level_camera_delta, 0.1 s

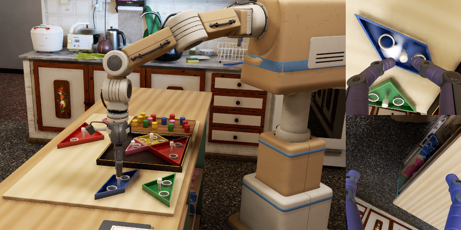R 364 258 1864, 0 100 0, -89 0 -46, 126, tips 0 -74 146, 0 74 147. L -143 523 1087, 0 100 0, -19 0 98, 23, tips 0 20 146, 0 -19 146. Base. Camera 1430, 1 31 95, 100 -3 0

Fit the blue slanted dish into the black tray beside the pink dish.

R500500500500500500500 L500512500500500500493t500497500i500504500 B500500500
